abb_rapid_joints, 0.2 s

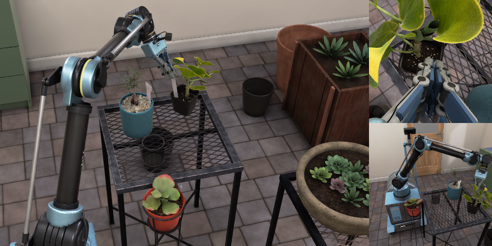R joints -61 33 102 -35 99 107, 755 596 931, 40 -42 -82, -75 -66 -3, 0. Camera 323 -1049 2165, 22 72 -66, 96 -27 3
MoveAbsJ [-60.7,33.0,102.0,-34.8,99.3,106.9], vmax, fine, tool0;
g_MoveTo 0.4;

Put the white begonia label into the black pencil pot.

MoveAbsJ [-61.0,32.3,98.7,-34.9,99.4,107.2], vmax, fine, tool0;
g_MoveTo 0.0;
